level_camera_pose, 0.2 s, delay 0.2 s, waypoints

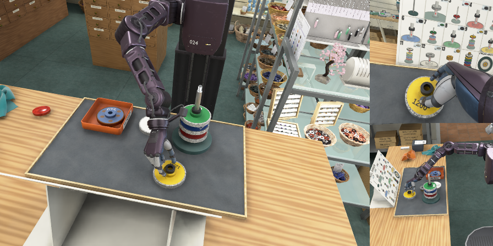R 11 614 496, 45 86 -24, -47 0 -89, 29, tips 13 11 105, 13 68 105, 5 37 62, -8 33 55, -18 33 50. Base. Camera 661, 6 66 75, 100 -10 0
R503654374545586476453500411029t500500500i500500500m500500500r500500500l500500500 B500500500

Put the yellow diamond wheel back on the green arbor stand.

R504657374546586476453500412029m500500499r500500501
